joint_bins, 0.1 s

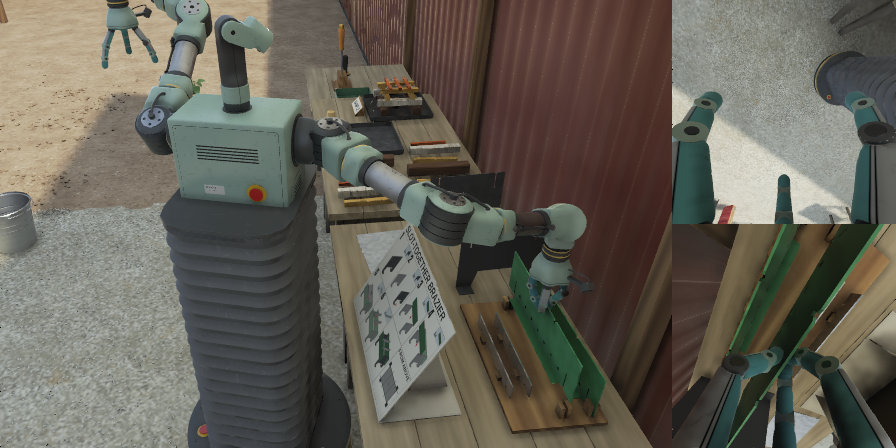R joints 96 134 -105 75 -120 93 -13, -73 -751 165, 0 0 -100, -29 96 0, 0, tips 0 -9 146, 5 4 146, -5 4 145. L joints 121 -3 77 78 8 139 133, 409 478 554, 0 0 -100, 0 -100 0, 142, tips 0 82 147, 71 -41 147, -71 -41 147. Torso joints 442. Base. Camera -1163 -480 1075, 82 17 -55, 19 -98 -2

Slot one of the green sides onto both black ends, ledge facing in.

121 128 141 136 126 139 131 59 128 128 128 128 128 128 128 128 128 127 127 128 129 129 127 128 255 128 128 128 128 128 128 128 128 128 129 128 128 128
